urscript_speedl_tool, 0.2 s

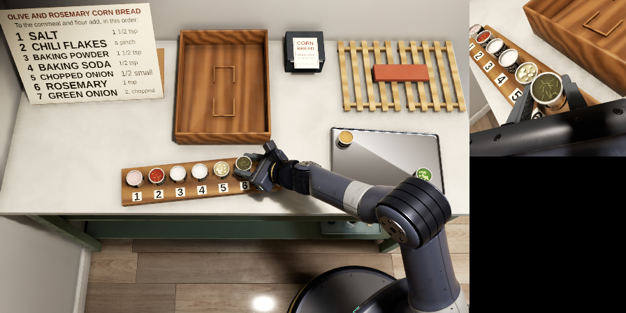R 21 1127 429, -68 62 40, 50 0 86, 44. Base. Camera 1202, 0 93 37, 100 0 0

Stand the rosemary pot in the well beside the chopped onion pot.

speedl(in_tool([-0.011, -0.006, 0.015, 0.03, 0.02, -0.01]), a=5)
rq_move(177)
set_base([0.000, 0.000, 0.00])
